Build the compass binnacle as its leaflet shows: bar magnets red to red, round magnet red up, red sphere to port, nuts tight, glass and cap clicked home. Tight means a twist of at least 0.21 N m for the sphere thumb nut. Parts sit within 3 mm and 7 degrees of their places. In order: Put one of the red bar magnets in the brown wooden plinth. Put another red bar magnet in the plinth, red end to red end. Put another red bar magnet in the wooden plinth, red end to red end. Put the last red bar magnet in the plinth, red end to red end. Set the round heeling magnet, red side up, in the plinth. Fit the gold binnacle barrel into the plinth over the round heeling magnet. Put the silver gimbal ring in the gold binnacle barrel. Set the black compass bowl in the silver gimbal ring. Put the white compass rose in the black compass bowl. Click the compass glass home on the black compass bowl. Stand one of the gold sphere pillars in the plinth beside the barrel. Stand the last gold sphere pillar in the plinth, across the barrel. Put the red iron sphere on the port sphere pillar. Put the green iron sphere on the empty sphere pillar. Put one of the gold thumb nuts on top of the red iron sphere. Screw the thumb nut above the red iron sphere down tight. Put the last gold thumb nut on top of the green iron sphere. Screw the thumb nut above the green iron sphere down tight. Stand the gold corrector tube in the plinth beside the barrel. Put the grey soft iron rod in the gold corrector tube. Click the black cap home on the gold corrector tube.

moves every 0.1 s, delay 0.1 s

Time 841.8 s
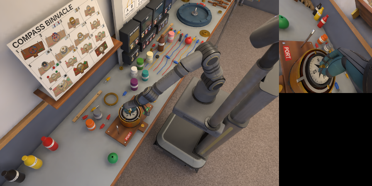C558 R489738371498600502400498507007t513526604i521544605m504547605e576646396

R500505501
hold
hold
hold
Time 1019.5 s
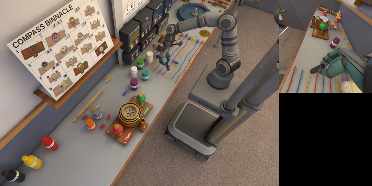C558 R547732457533592481416520449011t513525604i521549605m506550605e614645454

R472488427495492499500
R472488426496493500500
R473488426498495501500
R472488426499497504500
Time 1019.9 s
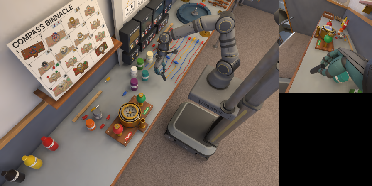C558 R538729433537591480421519441011t512525604i521549605m506550605e609646451

R472488427501499506500
R472487427503501508500t503518494m499491495
R472487427505504510500
R472487427506505512500
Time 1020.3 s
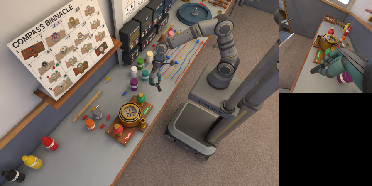C558 R529725409532593483421515440011t513525604i520549605m506550605e604646445

R472487427507506514500
R471487427508507514500
R471487427509507514500
R472489429509507514500
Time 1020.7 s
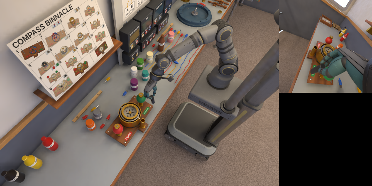C558 R519722385518598489416510447011t513525604i520549605m506550605e600647436

R474493434508506513500
R478499443507505512500
R482507455506504510500
R487509470504503507500
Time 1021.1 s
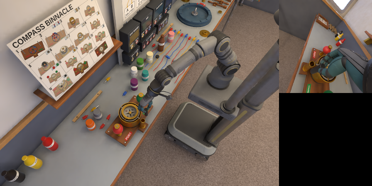C558 R511721364505600497412503452011t513525604i520549605m506550605e595651422

R492507484
hold
hold
hold
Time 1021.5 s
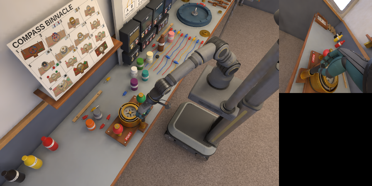C558 R508723358501600500411500454011t513525604i520549605m506550605e593655415

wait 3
R500498503
hold
hold
R500499502
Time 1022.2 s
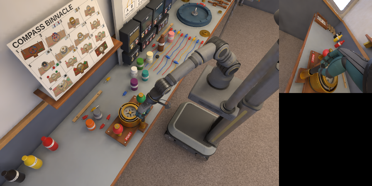C558 R508723359500600500411500454011t513525604i520549605m506550605e593655415

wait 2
R501499502500500501500
R501499502500500502500
R501500502499500502500
R501502502
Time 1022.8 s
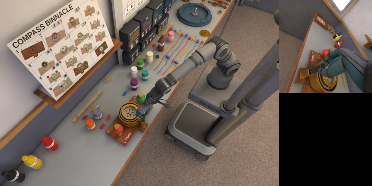C558 R508723359499600500411499454011t513525604i520549605m506550605e594654415

R500503502
R500504502
R500504501
R501504501
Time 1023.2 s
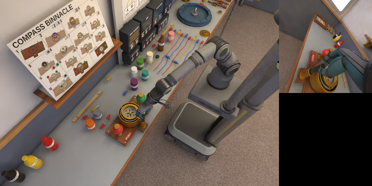C558 R508724359498600499411498454011t513525604i520549605m506550605e594654415

R501503501
R501503501
R500502501
R500501501
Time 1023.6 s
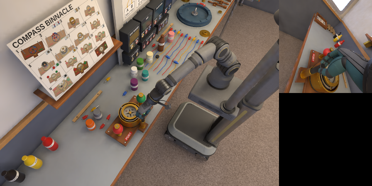C558 R508726359498600499411498454011t513525604i520549605m506550605e594654415

hold
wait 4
R501499500
hold
hold
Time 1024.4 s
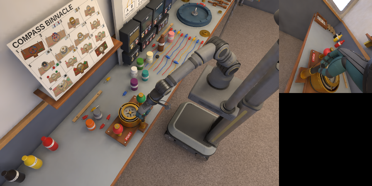C558 R508726359498600499411498454011t513525604i520549605m506550605e593654415

hold
R500506501
R500513501
R500522501
R500525501
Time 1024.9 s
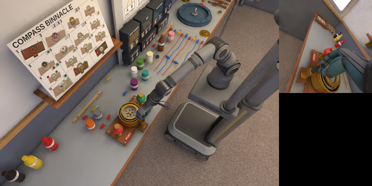C558 R508728359498600499411498454011t513525604i520549605m506550605e593655415

R501525502
R501520502
R501513501
R500506501
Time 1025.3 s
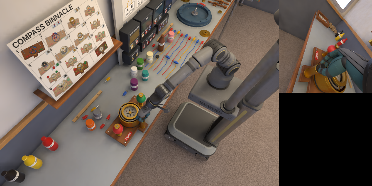C558 R508736359498600499411498454011t513525604i520549605m506550605e591657413

Ri498491496m499492496
hold
hold
Rt501509498i499495499m500496499
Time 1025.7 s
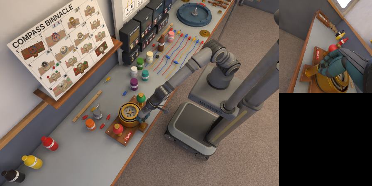C558 R508738359498600499411498454011t513525604i520549605m505549605e591658413

Rt500499500i500500501m501500500
Ri500501500m500501500
Rt500499500i500502500m500502500
Rt500499499i500502499m500502499
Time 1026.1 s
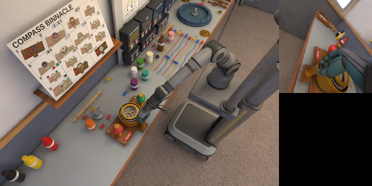C558 R508738359498600499411498454015t513523604i521550606m506551605e591658413

Rt500496500i500506500m500506500
Ri500508500m500507500
hold
Ri499504500
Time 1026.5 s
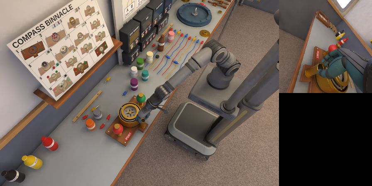C558 R508738359498600499411498454022t513521604i521555605m506556605e591658413

hold
Rm500501500
hold
R500494501
R500486502
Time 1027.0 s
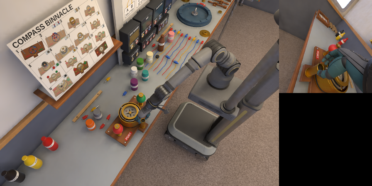C558 R508738359498600499411498454027t513519604i520559605m506559605e591658413

R501475505
R502466509
R505462520500501500500
R508462536500502500500
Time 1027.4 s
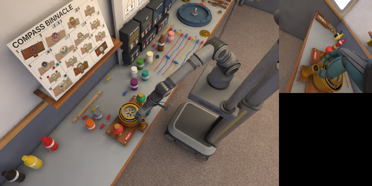C558 R509730361498600499411498454027t513519604i520559605m506559605e592655415

R512470553500503500500
R515481566500504500500
R517493573501504499500
R517502577501504499500
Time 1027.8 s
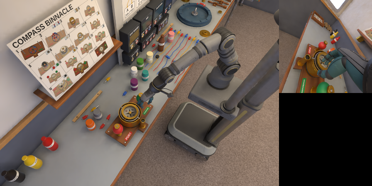C558 R512721377498600499410497458027t513519604i520559605m506559605e600648423

R517506579501504499500
R517508579500504499500
R518508579500504499500
R518509579500504499500
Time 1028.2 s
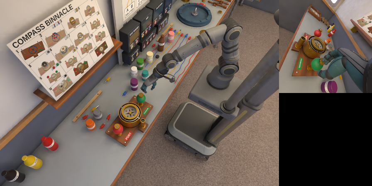C558 R517723402498600499408498461027t513519604i520559605m506559605e609643433

R518509579501504499500
R518509579501504500500
R518508579501504500500
R518509579500504500500
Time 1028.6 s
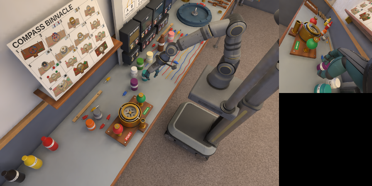C558 R523726427499600500406499466027t513519604i520559605m506559605e615641438

R517509579500504499500
R517509579500504499500
R517509579501504499500
R518508579501504500500
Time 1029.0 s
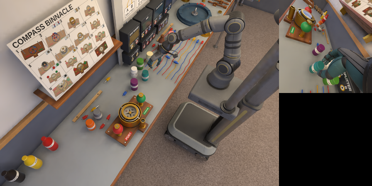C558 R528729453499600500405499470027t513519604i520559605m506559605e617641444

R518509578500504500500
R518510578500504500500
R517515576500504499500
R517521574501504499500
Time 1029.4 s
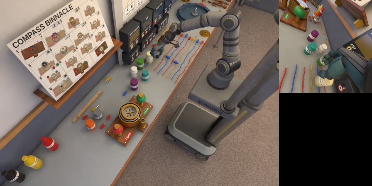C558 R534732478499600500403499474027t513519604i520559605m506559605e616644453

R515529565
R512537553501503500500
R509542537
R506542523e491521526
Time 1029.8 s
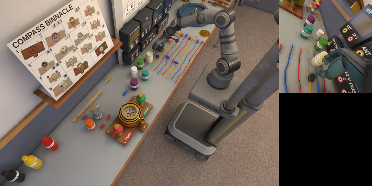C558 R538741498500600500403500478027t513519604i520559605m506559605e614650465

R503534512
R501520506
R500509502
hold
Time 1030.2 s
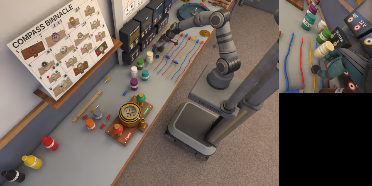C558 R539751503500600500402500478027t513519604i520559605m506559605e611656472

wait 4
R500500500
hold
hold
Rt500494500i500506500m500506500
R500500500t500493500i500507500m500507500
hold
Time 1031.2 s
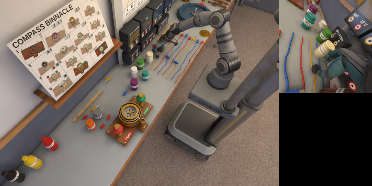C558 R539752502500600501402500478029t513518604i520560605m506560605e611656472

Rm500503500
hold
hold
R500503500
R499509499499501500500
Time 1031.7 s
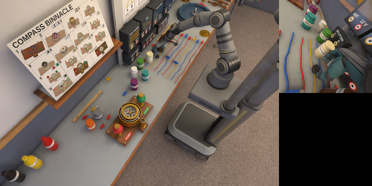C558 R539752502500600501402500478041t513513604i520566605m506566605e611656472

R498516499
R499521499
R499522500
R500520500
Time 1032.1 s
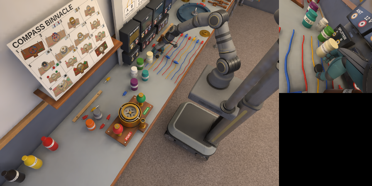C558 R538757502500600500402500479041t513512604i520566605m506566605e610658474

R500515500
hold
hold
hold
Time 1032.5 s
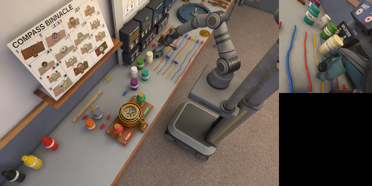C558 R538762502500600500402500479041t513512604i520566605m506566605e610661477

hold
Rt500503500i500497500m500497500
Rt500506500i500495500m500495500
Rm500495500
Rt500504500i500495500m500495500
Rt500504500i500496500m500495500
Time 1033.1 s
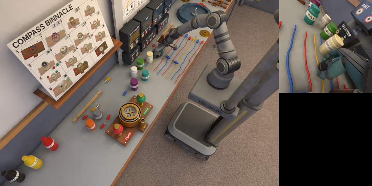C558 R538762502500600500402500479032t513517604i520562605m506562605e610661477

Ri500496500m500495500
Rt500503500i500496500m500495500
Rt500499500i500496500m500500499
Ri500496500m500501500
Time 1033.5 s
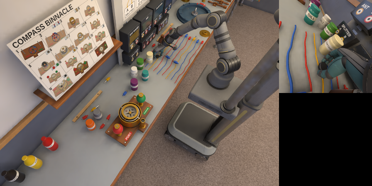C558 R538762502500600500402500479025t513519604i520557605m506557606e610661477

Ri500495500
Rt501511498i500497499m500494499
Rt502520495i499494498m499490497
R500498500t501514497i499497499m499493498
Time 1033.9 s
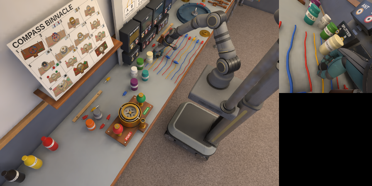C558 R538762502500600500402500479024t513519604i520555605m506557605e610661477

R500488500t501515496i499494498m500493497
R500476500t501517496i499492498m500492497
R500466500t501518495i499491497m500491497
R500460500t501520494i499490497m499490496
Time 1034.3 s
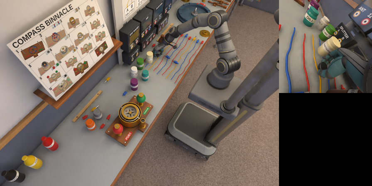C558 R538757502500600500402500479022t513521604i520555605m505557605e610660476

R499454499m499489496
R499449496500499499500t501520494
R497442487500498499500t502521494i498490497m500489496
R494438475500497500500t502523493i498489497m500488496
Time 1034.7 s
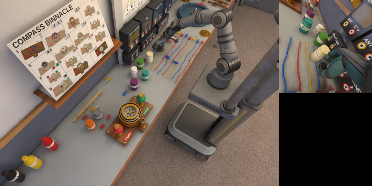C558 R538743501500600500402500479022t513521604i520554605m505556605e612653469

R491444458499495500500t502524491i498489496m500488495
R488456442499494500500t502526491i498487496m500487495
R486472431499493500500t502526490
R484485424500492500500
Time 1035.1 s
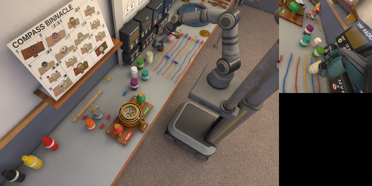C558 R535725487500600500404500474022t513521604i520554605m506556605e616645457

R483494422500491500500
R483499420500491499500
R484501420499491499500
R484501420499491500500
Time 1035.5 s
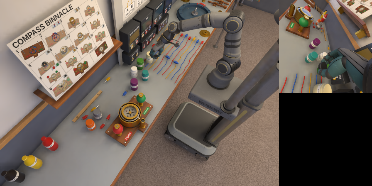C558 R530723462500600500406500465021t513522604i520555605m506557605e617642447

R484501420500491500500
R484501420500492500500
R483501420500492500500
R483500420499492500500
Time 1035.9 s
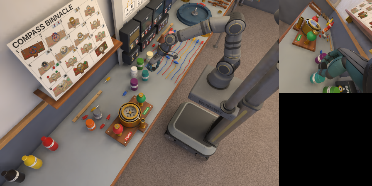C558 R525724436501600500410501456021t513522604i520555605m506557605e616641442

R483500420499491501500
R484500421499491501500
R484500424500492501500
R485501427500492500500
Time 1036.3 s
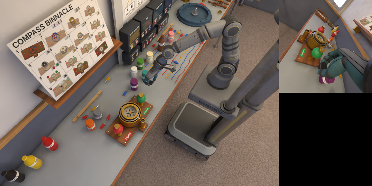C558 R519724410501600500415501448021t513522604i520555605m506557605e610642439

R486501430500492500500
R486501431499493500500
R485502430499493501500
R485505428499492501500
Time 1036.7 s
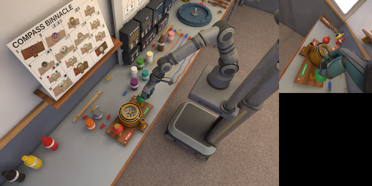C558 R515724387501600500420501441021t513522604i520555605m506557605e601646433

R486511431500492501500
R488517438500493501500
R491524454
R494527470499497501500
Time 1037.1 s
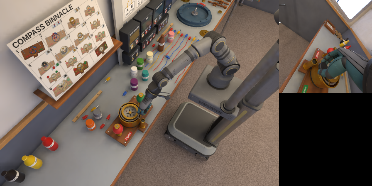C558 R510728365501600501425501434021t513522604i520555605m506557605e592653424

R497521485
R499512494499499500500
R500504499
hold
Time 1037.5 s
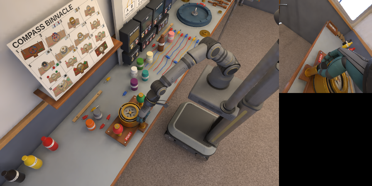C558 R509735359501600500426501433021t513522604i520555605m506557605e587659419

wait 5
R500499502t502525491i498487495m499486494
hold
hold
hold
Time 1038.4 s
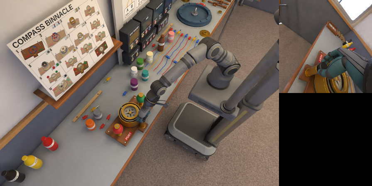C558 R509735359501600500426500433021t513521604i520555605m506556605e587659419

hold
R500500500500500502500
R500501500500500503500
R500503500499500503500
R500504501
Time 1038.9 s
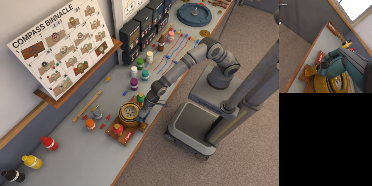C558 R509735359499600500426499433021t513521604i520555605m506556605e587659419

R500504501
R500504501
R500504501
R500504501
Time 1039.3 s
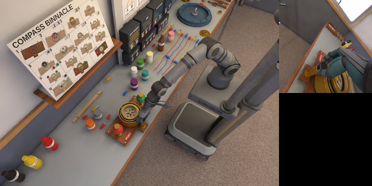C558 R509736359498600499426498433021t513521604i520555605m506556605e587659419

R500504501
R501504501
hold
hold
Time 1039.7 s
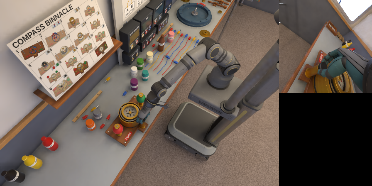C558 R509738359498600499426498433021t513521604i520555605m506556605e587659419

hold
R500503501
R500505501
R500507501
R500509501
hold
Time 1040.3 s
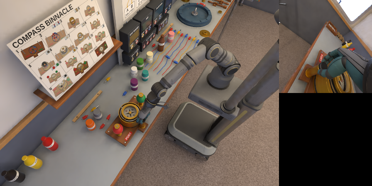C558 R509738359497600499426497433021t513521604i520554605m506556605e586659419

hold
hold
R501508501
R501509501
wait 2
R500503502
R500499502
R500497501
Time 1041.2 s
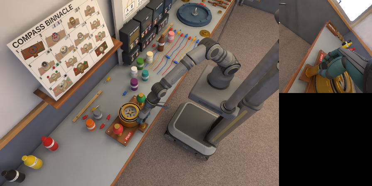C558 R509739359497600499426497433021t513521604i519554605m505556605e586660419

R501496501
R501496501
hold
R500497501
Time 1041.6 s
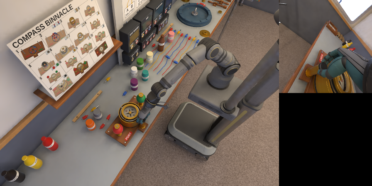C558 R509738359498600499426498433021t513521604i519554605m505556605e587659419

hold
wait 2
R500500501t501514497i499494499m500493498
R500502501t500499500i500499500m500499500
Ri500501500m500501500
